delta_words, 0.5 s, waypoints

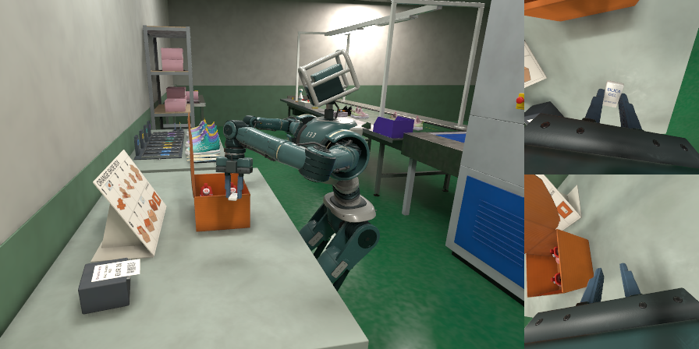R -153 422 1645, -46 77 -45, -18 41 89, 30. L -89 393 1037, -3 99 -16, 98 -1 -19, 27. Base. Camera 587, 0 30 95, 100 -1 0

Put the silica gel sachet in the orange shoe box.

R down 1 L left 38 away 194 tipnear 1 ccw 21 close 9 B500500500
